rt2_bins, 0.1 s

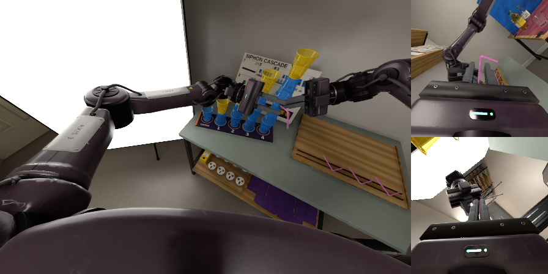R 506 -226 1093, -5 94 -34, -47 -33 -82, 3. L 468 -198 1115, -49 -87 7, -46 19 -87, 22. Base. Camera 128 4 1419, 56 5 -83, 9 -100 0

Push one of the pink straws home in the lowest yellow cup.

0 128 128 128 128 128 128 255 127 126 128 128 128 128 203 128 128 128
